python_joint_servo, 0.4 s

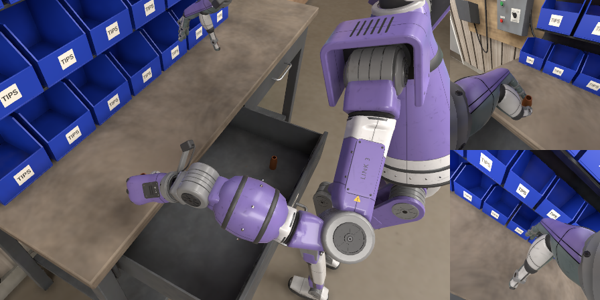R joints 127 10 -94 92 -113 83 -96, 536 76 390, 0 0 -100, 100 0 0, 96, tips 15 -12 123, 21 106 124, 4 106 125, -13 107 122. L joints 1 46 31 107 57 -46 51, 463 462 226, 51 -48 -71, -70 -71 -3, 9, tips 15 -30 124, 15 -64 125, 6 -45 62, -10 -43 56. Torso joints 461. Camera 38 825 890, 33 -60 -73, -88 -48 0
right.servo_j([2.216, 0.178, -1.639, 1.601, -1.964, 1.452, -1.681])
right.gripper.move(0.096)
right.move_thumb(0.015, -0.012, 0.123)
right.move_index(0.021, 0.106, 0.124)
right.move_middle(0.004, 0.106, 0.125)
right.move_ring(-0.013, 0.107, 0.122)
left.servo_j([0.011, 0.804, 0.538, 1.865, 0.992, -0.798, 0.890])
left.gripper.move(0.009)
left.move_thumb(0.015, -0.030, 0.124)
left.move_index(0.015, -0.064, 0.125)
left.move_middle(0.006, -0.045, 0.062)
left.move_ring(-0.010, -0.043, 0.056)
torso.move(0.461)

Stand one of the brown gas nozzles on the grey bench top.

right.servo_j([2.216, 0.179, -1.639, 1.602, -1.963, 1.452, -1.681])
left.servo_j([0.137, 0.819, 0.408, 1.748, 0.965, -0.751, 0.876])
left.gripper.move(0.000)
left.move_thumb(0.016, -0.046, 0.119)
left.move_index(0.017, -0.048, 0.120)
